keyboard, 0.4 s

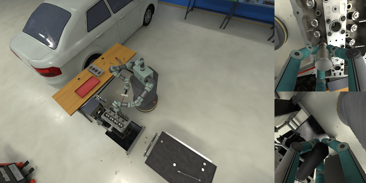R -308 1625 945, -18 98 -11, 96 15 -24, 5, tips 0 -10 147, 9 5 147, -9 5 147. L -410 1554 556, -9 99 -13, -25 -15 -96, 15, tips 0 24 145, 11 -4 146, -10 -3 145. Base. Camera 2515, -7 87 49, 100 9 0

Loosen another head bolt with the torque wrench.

R> a41 r3 w8 q6 j1 x3 L> a3 r1 q6 z12
